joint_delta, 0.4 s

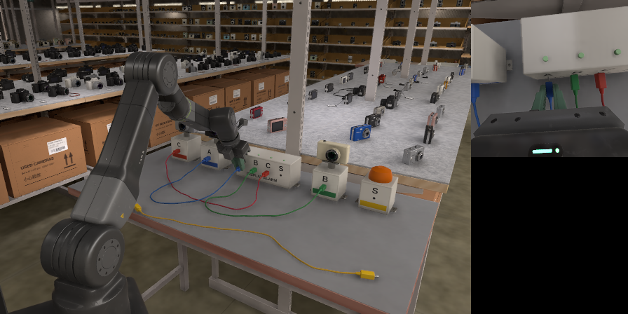R joints -43 51 64 -10 40 20, 638 420 57, 39 21 -90, 48 -88 0, 13. Torso joints 403. Base. Camera 42 -687 570, 43 83 -35, 89 -46 0

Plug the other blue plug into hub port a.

R503519468497504498487 B500500500
